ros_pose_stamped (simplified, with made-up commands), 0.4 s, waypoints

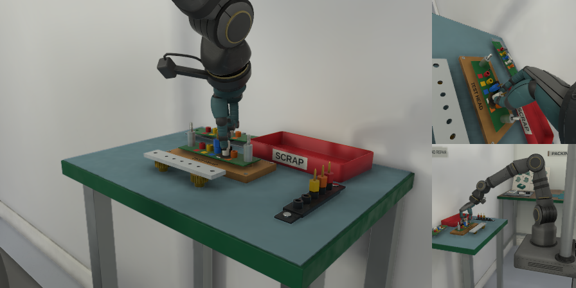R 491 65 43, 0 0 -100, 87 50 0, 2, tips 13 28 104, 13 49 105, 6 36 62. Base. Camera 39 -319 206, 72 64 -27, 67 -74 0
pose: {position: {x: 0.4910, y: 0.0653, z: 0.0434}, orientation: {x: -0.501, y: -0.866, z: 0.002, w: 0.001}}
gripper: {position: 0.0019}
thumb: {thumb_x: 0.0127, thumb_y: 0.0282, thumb_z: 0.1042}
index: {index_x: 0.0132, index_y: 0.0493, index_z: 0.1054}
middle: {middle_x: 0.0056, middle_y: 0.0361, middle_z: 0.0624}
base: {forward: 0.0000, left: 0.0000, turn_left: 0.000}

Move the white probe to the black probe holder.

pose: {position: {x: 0.4907, y: 0.0657, z: 0.0470}, orientation: {x: -0.495, y: -0.869, z: 0.000, w: 0.000}}
gripper: {position: 0.0000}
thumb: {thumb_x: 0.0136, thumb_y: 0.0399, thumb_z: 0.1004}
index: {index_x: 0.0151, index_y: 0.0396, index_z: 0.1017}
middle: {middle_x: 0.0056, middle_y: 0.0363, middle_z: 0.0574}
base: {forward: 0.0001, left: 0.0003, turn_left: 0.000}
